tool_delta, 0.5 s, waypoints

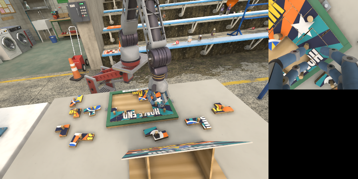R 88 459 480, 1 100 -2, 81 -1 -58, 30, tips 19 -23 146, 18 23 146, -18 20 146, -18 -19 145. Base. Camera 1335, -5 61 79, 100 8 0

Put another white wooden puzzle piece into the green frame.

R511703511501502481505t500498500i500502500m500504500r500495501 B500500500
